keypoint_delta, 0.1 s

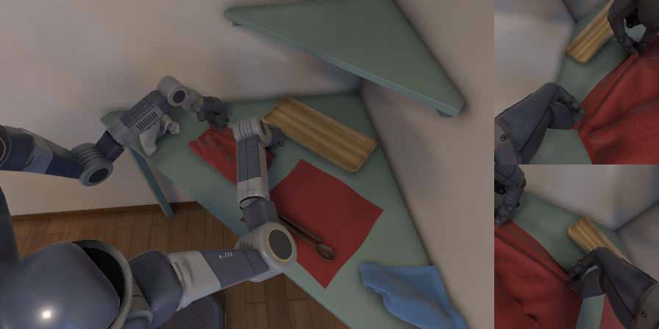R 24 761 611, 0 100 1, 49 -1 87, 0, tips 16 36 125, 25 50 125, 7 51 125, -10 40 60, -21 40 54. L -134 761 723, 0 100 0, -80 0 -60, 0, tips 17 -43 124, 24 -48 125, 7 -47 125, -9 -41 58, -21 -41 53. Base. Camera 776, -4 81 59, 100 5 0

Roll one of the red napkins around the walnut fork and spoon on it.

R501502500500501499500501499t502523491i496489495m499492496r500501498l500501497 L499504501499500499499500499t501480491i496510495m498509494r500499498l500499498 B500500500
